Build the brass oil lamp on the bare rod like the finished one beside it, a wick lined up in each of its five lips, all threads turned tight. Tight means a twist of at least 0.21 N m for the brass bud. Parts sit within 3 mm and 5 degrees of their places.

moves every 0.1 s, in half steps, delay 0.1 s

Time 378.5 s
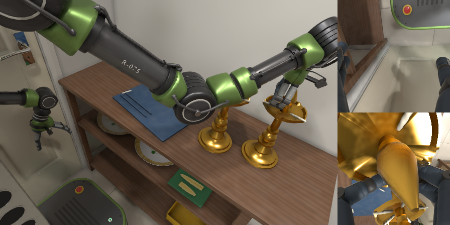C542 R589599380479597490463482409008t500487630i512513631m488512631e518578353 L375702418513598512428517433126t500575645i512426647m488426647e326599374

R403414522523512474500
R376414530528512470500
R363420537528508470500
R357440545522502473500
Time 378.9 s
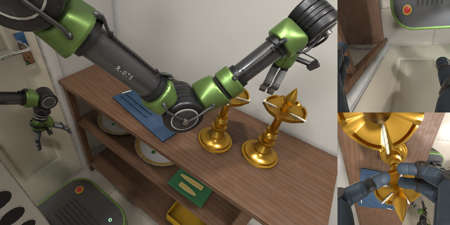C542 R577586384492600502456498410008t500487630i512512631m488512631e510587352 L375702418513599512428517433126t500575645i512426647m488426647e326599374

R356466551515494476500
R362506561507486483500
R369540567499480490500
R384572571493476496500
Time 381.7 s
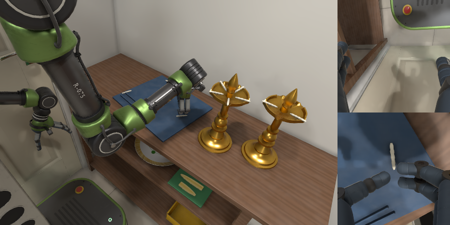C542 R522648421500600500519500402008t500487630i512512631m488512631e461610349 L375702418513598512428517433126t500575645i512426647m488426647e326599374

R498542499
R498544499500498500500
R498540499t500499500
R499532497
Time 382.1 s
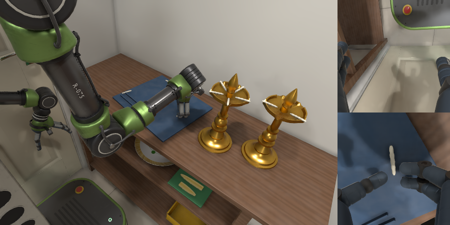C542 R522653421500600500519500402016t500483630i512516631m488516631e461610349 L375702418513598512428517433126t500575645i512426647m488426647e326599374

hold
R499508497
R498502499
hold
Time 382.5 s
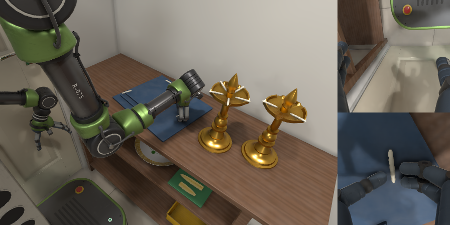C542 R522657421500600500520500402017t500482630i512516631m488516631e460610348 L375702418513598512428517433126t500575645i512426647m488426647e326599374

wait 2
Rt500505500i500495500m500494500
hold
Rt500505500i500495500m500494499
Rt500505500i500495500m500494499
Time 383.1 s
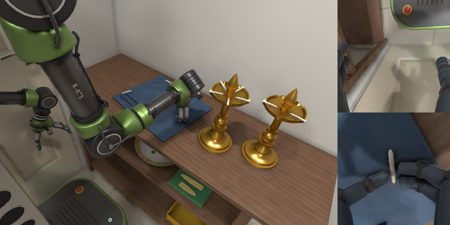C542 R522658421500600500520500402010t500486630i512513631m488513631e460610348 L375702418513598512428517433126t500575645i512426647m488426647e326599374

Rt500505500i500495500m500494500
Rt500505500i500495500m500495500
Ri500497500m500499500
R500498500500498500500t500502498i500499498m500499498
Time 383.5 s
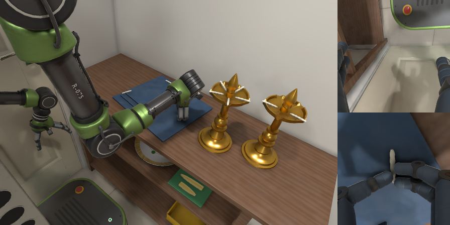C542 R522658421500600500520500402000t500491630i512508631m488507631e460610348 L375702418513598512428517433126t500575645i512426647m488426647e326599374

R500490500t500503497i500498497m500498497
R500480500i500498498
R504466500499500497500t500503499i500497499m500496498
R513454501498502495500
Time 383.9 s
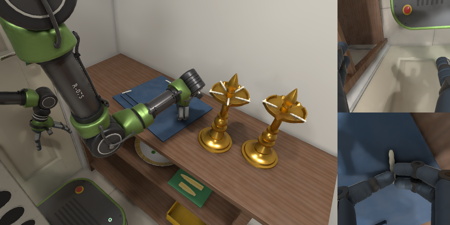C542 R522656421500600500521500402000t500492628i512508630m488508630e461610348 L375702418513598512428517433126t500575645i512426647m488426647e326599374

R542434507494502485500
R574418511489504478500
R608412516485502473500
R627414517485502473500
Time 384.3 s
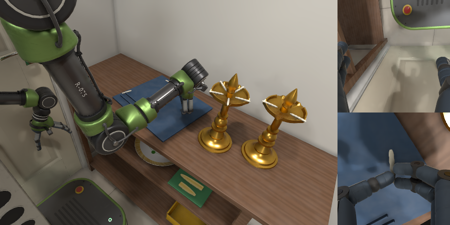C542 R528647422507600497520496402000t500492629i512508631m488507631e464609352 L375702418513598512428517433126t500575645i512426647m488426647e326599374

R642420516488498480500
R646424512490496485500
R647420503492494489500
R643414494493494492500
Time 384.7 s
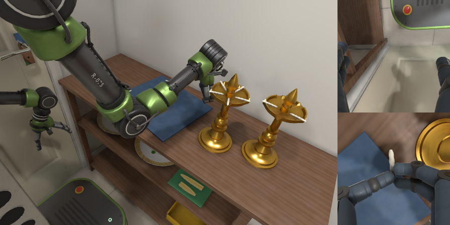C542 R551634425519598490519486403000t500492629i512508631m488507631e479602363 L375702418513598512428517433126t500575645i512426647m488426647e326599374

R632404479496494491500
R622396464496496491500
R614392446498496492500
R609392434498494495500
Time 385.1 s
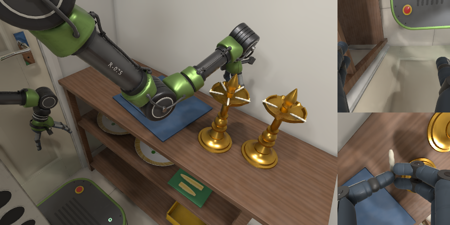C542 R574619423524596487521482404000t500492629i512508631m488507631e497591369 L375702418513598512428517433126t500575645i512426647m488426647e326599374

R607398422498490499500
R607406413499488502500
R607416401500486504500
R601428391501488507500
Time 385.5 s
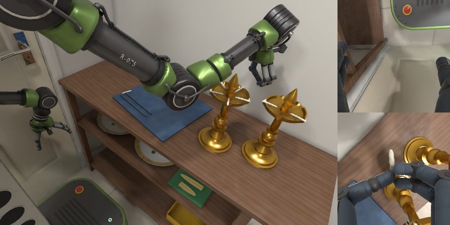C542 R593602412526596488525481405000t500492629i512508631m488507631e512580368 L375702418513598512428517433126t500575645i512426647m488426647e326599374

R581448373501496507500
R553470362501508507500
R520498376500516504500
R496518404499520502500
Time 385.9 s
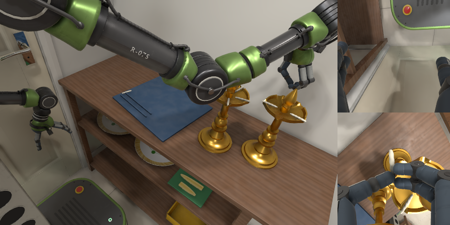C542 R608592392522597489529482406000t500492629i512508631m488507631e524568359 L375702418513598512428517433126t500575645i512426647m488426647e326599374

R487522445500514500500
hold
hold
hold
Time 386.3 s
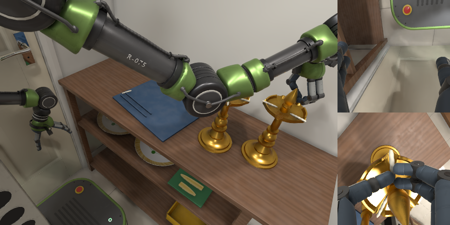C542 R608595379520597487521483404000t500492629i512508631m488507631e523572353 L375702418513598512428517433126t500575645i512426647m488426647e326599374

Rt500502499i500497498m500495497
hold
hold
hold
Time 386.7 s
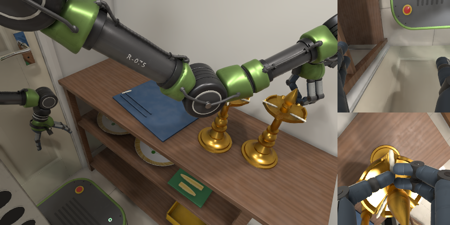C542 R608595379520597487521483404000t500492629i512508631m488507631e523572353 L375702418513598512428517433126t500575645i512426647m488426647e326599374

R496496500
hold
R494496499
hold
R496498500
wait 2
R496510500500498500500
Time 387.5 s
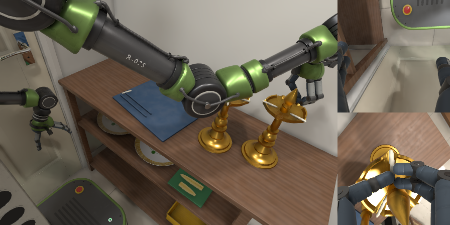C542 R608595379520597487521483404000t500492629i512508631m488507631e523573353 L375702418513598512428517433126t500575645i512426647m488426647e326599374

R492524498499496502500
R492532498
R495530497
R496524498
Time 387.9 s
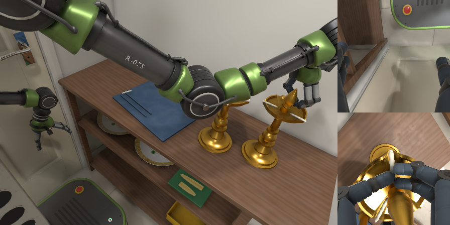C542 R607599379519597487523483404000t500492629i512508631m488507631e522574353 L375702418513598512428517433126t500575645i512426647m488426647e326599374

R496516500
R496508500
hold
hold
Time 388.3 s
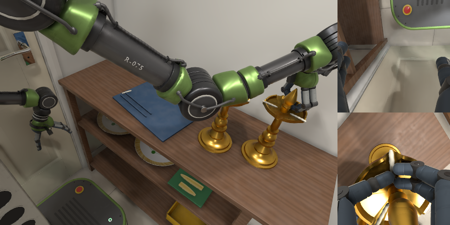C542 R607602379519597487523483404000t500492629i512508631m488507631e521575353 L375702418513598512428517433126t500575645i512426647m488426647e326599374

hold
Rt500501499i500498499m500497498
Rt500499500i500499500m500499500
Rt500498500i500502500m500502500
Rt500497500i500503500m500503500
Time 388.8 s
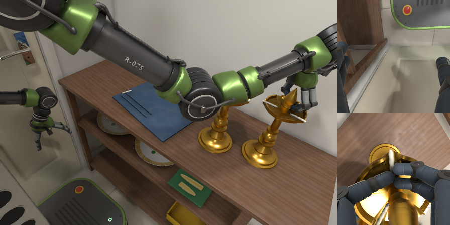C542 R607602379519597487523483404000t500491629i512508631m488507631e521575353 L375702418513598512428517433126t500575645i512426647m488426647e326599374

R498498499498498499500t500497500i500505500m500504500
R498496499i500503500m500504500
R497488501t500498500
R498476504501498498500
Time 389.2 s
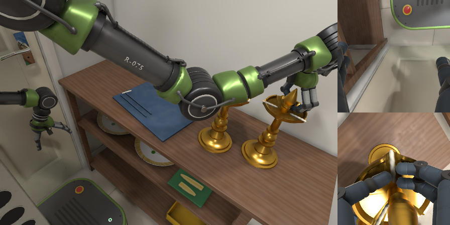C542 R607602379520597486524482405006t500488629i512512631m488511631e521575353 L375702418513598512428517433126t500575645i512426647m488426647e326599374

R506458519502492501500
R509446542504486502500
R500452582506476506500
R478470618507470504500
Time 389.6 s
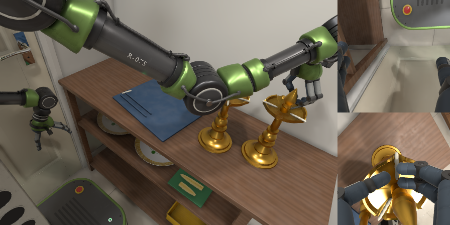C542 R608596383520597489528483406008t500487629i512512631m488512631e523571354 L375702418513598512428517433126t500575645i512426647m488426647e326599374

R445494634505474503500
R413510630504484502500
R386524616
R372528603
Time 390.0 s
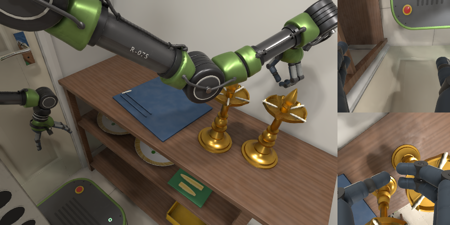C542 R599595404519598494541486410008t500487629i512512631m488512631e522569363 L375702418513599512428517433126t500575645i512426647m488426647e326599374

R365532592500500500500
R362536586
R360538581499498502500
R358542575500496504500
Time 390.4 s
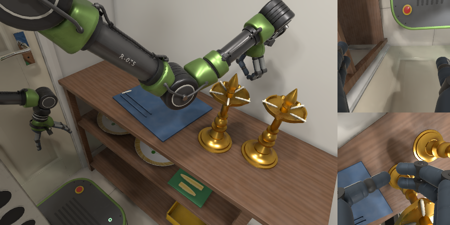C542 R577601420519598494541486410008t500487629i512512631m488512631e508582370 L375702418513598512428517433126t500575645i512426647m488426647e326599374

R355542569499494506500
R353546563498490508500
R352548558500488509500
R351550555500486509500
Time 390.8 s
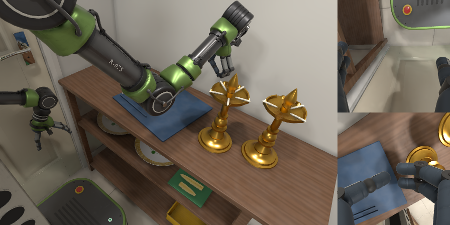C542 R553608432517598493545486412008t500487629i512512631m488512631e494592373 L375702418513598512428517433126t500575645i512426647m488426647e326599374

R351552551501486510500
R351552546501486510500
R349554542501486510500
R350556541502488508500
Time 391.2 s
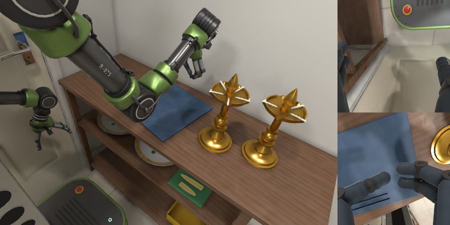C542 R528617440512599495553489416008t500487629i512512631m488512631e480599372 L375702418513598512428517433126t500575645i512426647m488426647e326599374

R349558538502490508500
R350558536504492509500
R350556536505492507500
R350556536505492507500
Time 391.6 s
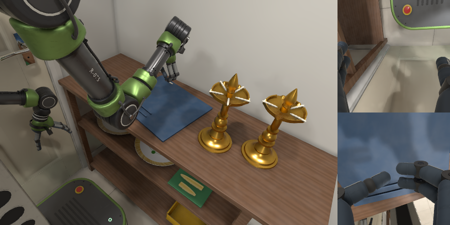C542 R503627447508600497558492419008t500487629i512512631m488512631e468604368 L375702418513598512428517433126t500575645i512426647m488426647e326599374

R348556535503492506500
R350558536502490508500
R351558535502490508500
R357560536504490509500
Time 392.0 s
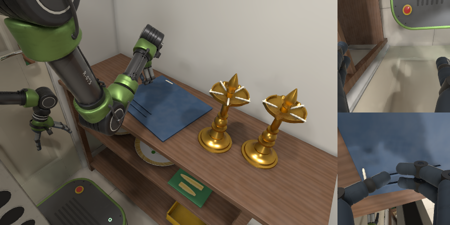C542 R477637453505600498562496422008t500487629i512512631m488512631e458607364 L375702418513598512428517433126t500575645i512426647m488426647e326599374

R379558529502492508500
R408552522503494506500
R446534511
hold
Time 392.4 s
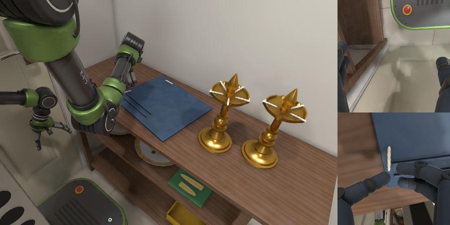C542 R458646458501600499566499425008t500487629i512512631m488512631e453608362 L375702418513598512428517433126t500575645i512426647m488426647e326599374

hold
hold
hold
hold
hold
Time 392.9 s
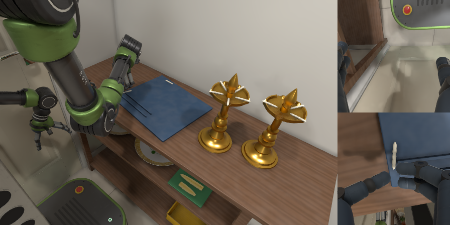C542 R456648458500600500566500425008t500487629i512512631m488512631e452608362 L375702418513598512428517433126t500575645i512426647m488426647e326599374

R501500498
R502500496
hold
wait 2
R501514498t500496500i500504500m500504500
